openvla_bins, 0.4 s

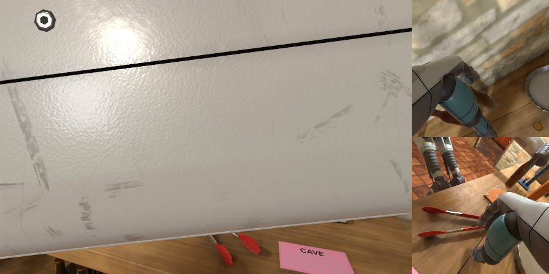R 58 140 559, -2 97 24, -100 -2 -2, 51, tips 22 23 153, 30 94 154, 6 95 154. L -239 -186 796, -3 97 24, -31 22 -93, 119, tips 21 14 152, 30 -130 154, 6 -130 154. Camera 332, 2 -97 -24

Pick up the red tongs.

95 125 128 128 75 114 113 128 122 129 128 131 129 128 128 129 128 128 128 128 128 128 255 128 128 128 128 128 128 128 128 128
